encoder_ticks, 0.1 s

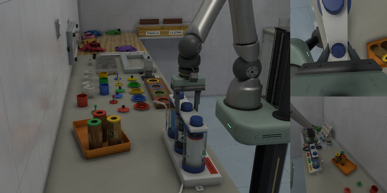R joints 2 10 39 126 -8 46 -49, 350 208 203, 0 0 -100, 100 1 0, 57. Torso joints 579. Base. Camera 635 1209 660, -12 -92 -37, -99 13 0
2075,2160,2493,3486,1952,2575,1494,57,579,0,0,2048

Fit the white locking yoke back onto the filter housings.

2075,2161,2493,3486,1950,2573,1496,78,579,0,0,2048
